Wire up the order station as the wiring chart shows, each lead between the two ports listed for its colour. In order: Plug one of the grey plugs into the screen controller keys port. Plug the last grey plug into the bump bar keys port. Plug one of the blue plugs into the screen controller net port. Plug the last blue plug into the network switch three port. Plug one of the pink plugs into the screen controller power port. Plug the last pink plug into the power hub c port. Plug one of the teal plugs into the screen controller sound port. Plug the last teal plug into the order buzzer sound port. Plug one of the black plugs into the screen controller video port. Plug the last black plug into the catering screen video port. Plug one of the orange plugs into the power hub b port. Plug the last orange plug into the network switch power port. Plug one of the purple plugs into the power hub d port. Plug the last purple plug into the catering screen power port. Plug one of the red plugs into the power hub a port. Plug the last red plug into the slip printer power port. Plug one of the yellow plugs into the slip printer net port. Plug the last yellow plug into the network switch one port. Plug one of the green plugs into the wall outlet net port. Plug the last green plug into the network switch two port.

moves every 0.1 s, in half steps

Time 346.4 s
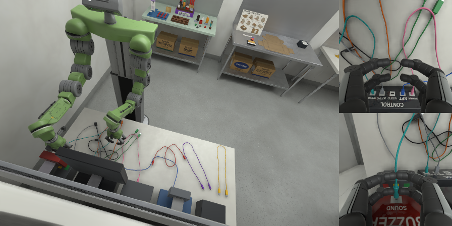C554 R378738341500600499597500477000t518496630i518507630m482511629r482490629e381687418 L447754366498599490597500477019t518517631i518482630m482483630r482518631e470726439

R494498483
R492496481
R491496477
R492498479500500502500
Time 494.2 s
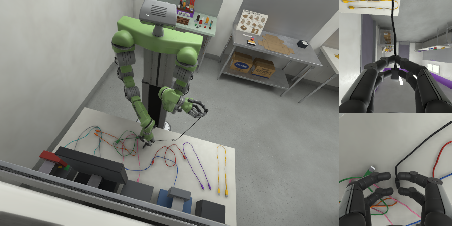C554 R498771377498600497581500441013t519484630i518513629m482514629r482487629e466719447 L581685390592534483518500598000t519504646i518495646m482485645r482514646e540730434

R509512509
R502502504500496500500
hold
hold
hold
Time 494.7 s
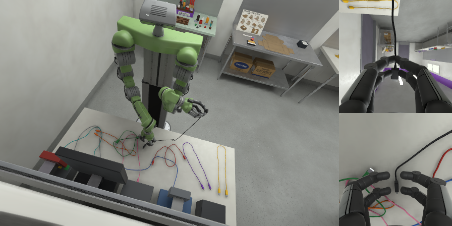C554 R499772377498600497583500444019t519482630i518517630m482518630r482483630e466720448 L581685390592534483518500598000t519504646i518495646m482485645r482514646e540730434

hold
R500500500
R500504496502500502500
R503508492505498507500
R506512485509496513500
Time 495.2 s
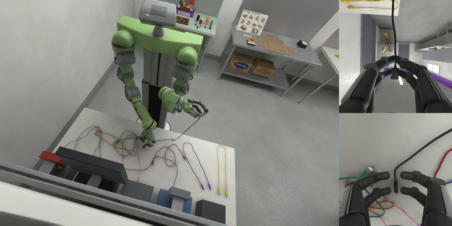C554 R499773376495600500583504445019t519482630i518517630m482518630r482482630e467719446 L581685390592534483518500598000t519504646i518495646m482485645r482514646e540730434

R506516479512496519500
R504518480510496517500
R503518488507498511500
R500514496
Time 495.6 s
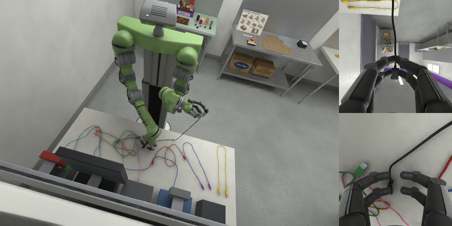C554 R500777372484599507583517447019t519482630i518517630m482518630r482482630e473716437 L581685390592534483518500598000t519504646i518495646m482485645r482514646e540730434

R500506500500500502500
Rr500500501
R498502504
hold
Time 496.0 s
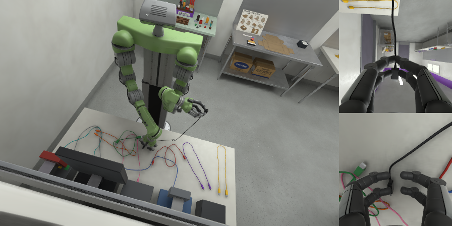C554 R500777372483598506583517447019t519482630i518517630m482518630r482483629e473716436 L581685390592534483518500598000t519504646i518495646m482485645r482514646e540730434

Rr500499502
L500498502
hold
Rr500499502
R495502506r500499502
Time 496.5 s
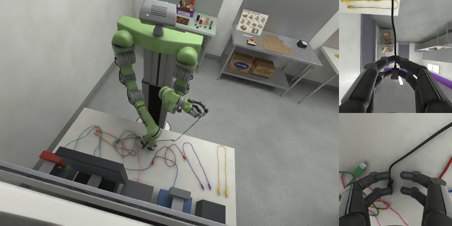C554 R500777372483598506583517447019t519482630i518517630m482518630r482483630e473716436 L581684390592534483518500598000t519504646i518495646m482485645r482514646e540730434

R493502507r500499503
R491502509r500498503
R489502509
R487502509r500496503
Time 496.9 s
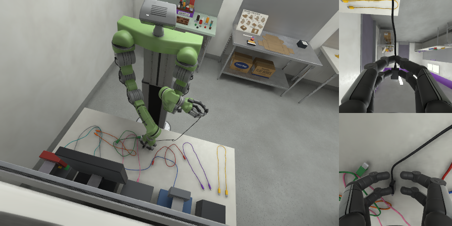C554 R498777373483598506583517447019t519482630i518517630m482518630r482485630e472716438 L581685390592534483518500598000t519504646i518495646m482485645r482514646e540730434

R487506511
R489508509r500495503
R491510509r500497503
R491510507
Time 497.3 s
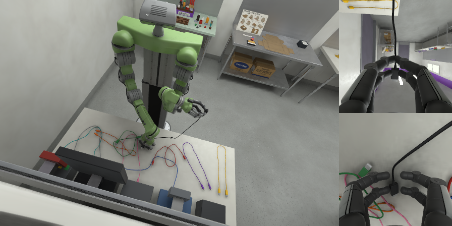C554 R496779375484598506583517447019t519482630i518517630m482518630r482480633e471717439 L581685390592534483518500598000t519504646i518495646m482485645r482514646e540730434

R491506507r500501500
R491504507r500502498
R491504509
R491504509498500498500r500502498
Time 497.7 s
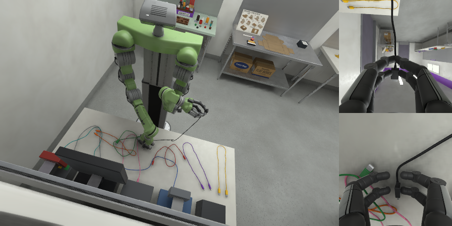C554 R494780376484598506583517447019t519482630i518517630m482518630r482481631e470718441 L581684390592534483518500598000t519504646i518495646m482485645r482514646e540730434

R491502507495500493500
R493502505491500487500
R498504504490500483500
R500504502490500483500
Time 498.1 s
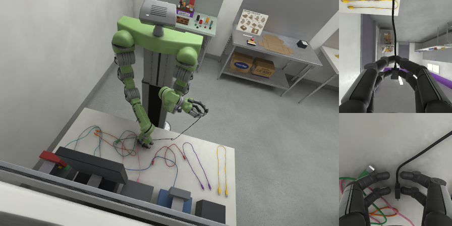C554 R494781376494600500584506446019t519482630i518517630m482518630r482482631e466721446 L581684390592534483518500598000t519504646i518495646m482485645r482514646e540730434

R500504502491500487500
R500502502495500493500
hold
hold
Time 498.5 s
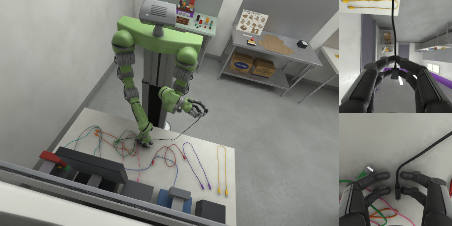C554 R494781376498600497584500446018t519482630i518517630m482518630r482482631e464723449 L581684390592534483518500598000t519504646i518495646m482485645r482514646e540730434

hold
hold
R504498500494498503500i500501501
R508498499489498505500
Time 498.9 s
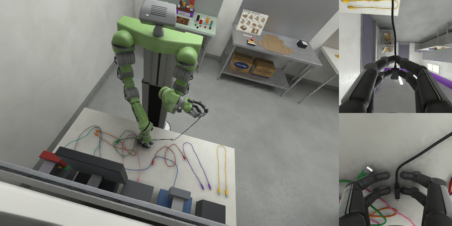C554 R494781376497600494585500447018t519482630i518517630m482518630r482482631e464724449 L581684390592534483518500598000t519504646i518495646m482485645r482514646e540730434

R506498501491498505500
R502500502
hold
hold
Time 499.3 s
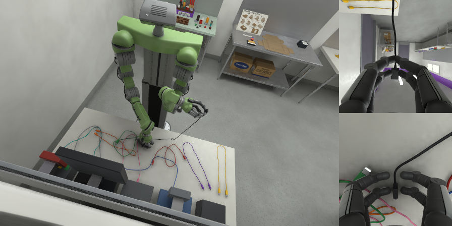C554 R495781376495600492585500447018t519482630i518517630m482518630r482482631e465724450 L581684390592534483518500598000t519504646i518495646m482485645r482514646e540730434

hold
hold
Ri500502501
Rt500503500i500497500m500497500r500503500
Rt500505500i500495500m500496500r500505500
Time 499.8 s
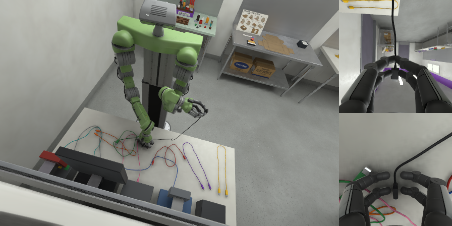C554 R495781376495600492585500447018t519483630i518517630m482517630r482483631e464724450 L581684390592534483518500598000t519504646i518495646m482485645r482514646e540730434

Rm500496500
Rt500503501i500496501m500496501r500505500
Rt500503501i500496501m500496501r500505500
Ri500496500m500495500r500505500
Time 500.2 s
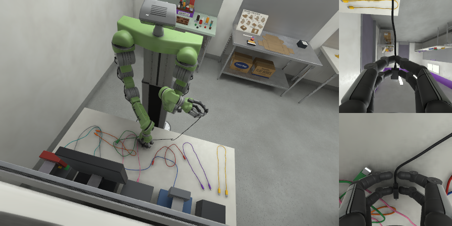C554 R495781376495600492585500447007t519488630i518511630m482513631r482488631e465724450 L581684390592534483518500598000t519504646i518495646m482485645r482514646e540730434

Rt500503500i500495500m500500499r500500499
Rt500504500i500495500r500499499
Rt500504500i500495500
Rt500504500i500495500
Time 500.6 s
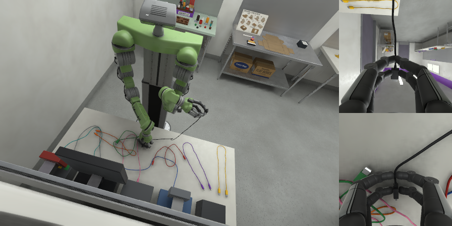C554 R495781376495600492585500447001t519491631i518508631m482513630r482487631e465724450 L581684390592534483518500598000t519504646i518495646m482485645r482514646e540730434

Rt500504497i500492495m500492496r500509496
Rt500514490i500479484m500478486r500522486
Rt500521481i500469470m500469474r500531473
Rt500522481i500468469m500468472r500532472
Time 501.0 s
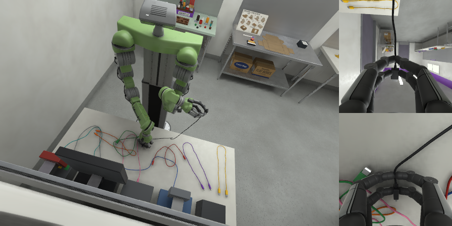C554 R495781376495600492585500447000t519495628i518505629m482512629r482489630e465724450 L581685390592534483518500598000t519504646i518495646m482485645r482514646e540730434

Rt499519484i500470471r500532471
Rt499518486i500471473
R500496502i500471474 L498500502500502500500
R500490502 L490500499500506502500
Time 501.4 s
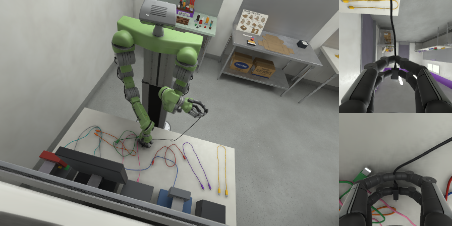C554 R495781376495600492585500447000t518495627i518504628m482512629r482489630e465724450 L581685390592534483519500598000t519504646i518495646m482485645r482514646e540730434

R498478502 L481502494500512504500
R492460501t501519485i500470473e498480502 L464504484501522506500e496502502
R478448502498496500500e498486500 L449508474503534506500e489500509
R446440500494486503500m500467472e496498502 L433510466503542508500e489498513
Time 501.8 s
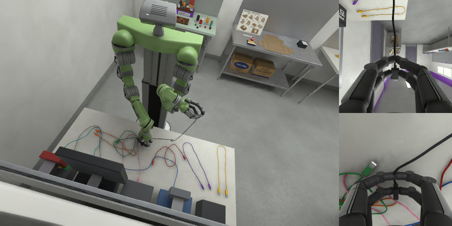C554 R493774375495599491586499448000t519495627i518504628m482512629r482489630e464722451 L574686385587538469534500594000t519504646i518495646m482485645r482514646e539730435

R413438500489476505500t499519485i500470472 L426512464505548511500
R398436499487472505500 L420512461507550511500
R396436498487474507500 L420512459507552511500
R404428495487474509500r500533471 L422512457507552511500
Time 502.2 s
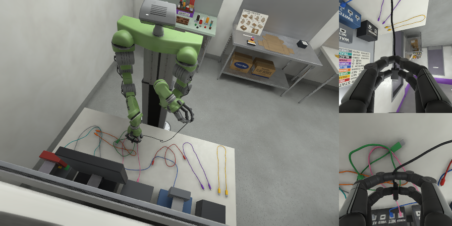C554 R473761375495598482594498465000t518495628i518505629m482511629r482489630e458721458 L557689376568546443565499576000t519504646i518495646m482485645r482514646e536730436

R417418491483476508500 L424514457507552509500
R441404485475490509500 L424514457509552507500
R464392482466504512500e496476522 L424512457509552507500
R482386480462508514500e501486512 L426512458511552507500e498496486
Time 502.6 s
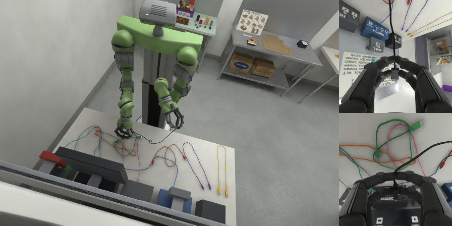C554 R460741371491593464596499473000t518495628i518505629m482511630r482489630e455717462 L539692366540553425588500548000t519504646i518495646m482485645r482514646e534730434

R491384477460510514500e502500502 L424512455511552505500e505490489
R495384475460510512500e507494491 L424514455512552503500
R495386475464510512500e510490485 L426512456510552503500
R494394477466508514500e513500473 L434512460510546503500e505492474
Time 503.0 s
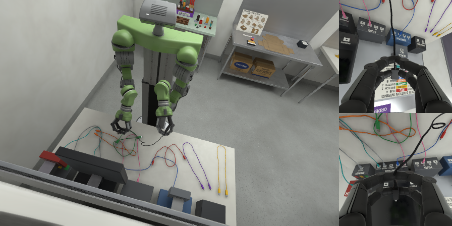C554 R458716365480578441594499467000t518495628i518505629m482511630r482489630e456715461 L522695356510560421599499512000t519504646i518495646m482485645r482514646e533728429

R496404479468508513500e513504471 L445508466508538501500e508488481
R500428486477506509500e510498481 L464504478506526501500
R499456494485504506500e505496492 L481502488502516502500
R500478498 L492500495500508502500
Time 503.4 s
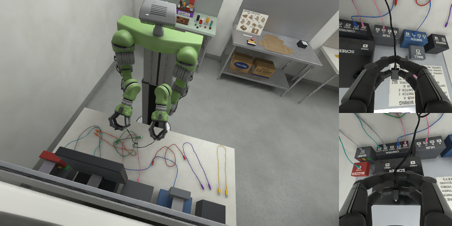C554 R457700361472565429593500463000t518495628i518505629m482511630r482489630e459715457 L513697350494564424600500492000t519504646i518495646m482485645r482514646e534726426

R500494502 L498500500500504500500
L500498502
hold
hold
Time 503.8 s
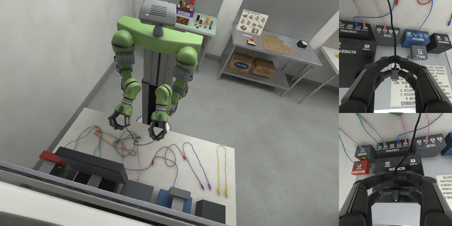C554 R457699361472564429593500463000t518495628i518505629m482511630r482489630e459715457 L513697350492564424599500490000t519504646i518495646m482485645r482514646e534727425

hold
hold
hold
R502498502
